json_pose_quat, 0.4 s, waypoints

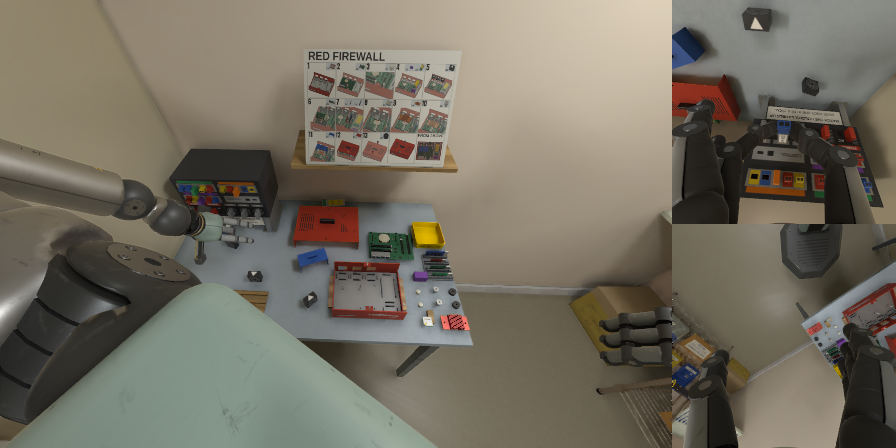R 384 -271 1329, 0 0 -100, 0 100 0, 126, tips 0 -75 145, 23 74 147, 0 74 147, -23 74 147. L 309 583 1070, 44 25 -86, -52 85 -2, 10, tips 0 15 145, 23 -83 143, 0 -13 147, -23 -78 145. Base. Camera 117 44 1656, 54 36 -76, 56 -83 0
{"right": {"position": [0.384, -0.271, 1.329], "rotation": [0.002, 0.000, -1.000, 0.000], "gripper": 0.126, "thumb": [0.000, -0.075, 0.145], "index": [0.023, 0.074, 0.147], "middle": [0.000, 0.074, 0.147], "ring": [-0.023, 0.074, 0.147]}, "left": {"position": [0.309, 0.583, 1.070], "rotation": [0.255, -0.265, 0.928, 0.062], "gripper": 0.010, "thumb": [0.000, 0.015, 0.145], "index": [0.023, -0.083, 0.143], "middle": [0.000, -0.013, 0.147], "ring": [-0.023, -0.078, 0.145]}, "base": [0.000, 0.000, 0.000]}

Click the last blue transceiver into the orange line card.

{"left": {"position": [0.381, 0.602, 1.114], "rotation": [0.253, -0.268, 0.927, 0.067], "gripper": 0.000, "thumb": [0.000, 0.007, 0.143], "index": [0.023, -0.082, 0.144], "middle": [0.000, -0.002, 0.142], "ring": [-0.023, -0.079, 0.145]}}
